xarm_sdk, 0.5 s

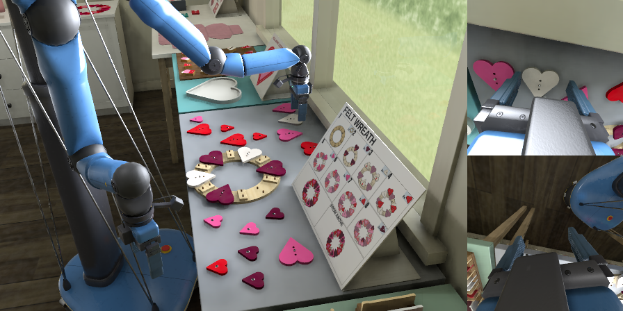R 301 -419 67, 0 0 -100, -72 70 0, 90. L 589 434 41, 0 0 -100, 34 -94 0, 94. Base. Camera 670 -1087 795, -19 83 -53, 98 19 -4
right.set_servo_cartesian([301.2, -418.9, 66.8, 179.9, -0.1, -134.3])
right.set_gripper_position(818)
left.set_servo_cartesian([589.3, 434.2, 41.4, 180.0, 0.2, 19.6])
left.set_gripper_position(850)
base.move(0.0, 0.0, 0.0)

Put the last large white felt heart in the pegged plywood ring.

right.set_servo_cartesian([301.1, -419.1, 66.7, 179.8, -0.1, -134.3])
left.set_servo_cartesian([582.4, 441.1, 16.8, 180.0, 0.2, 20.1])
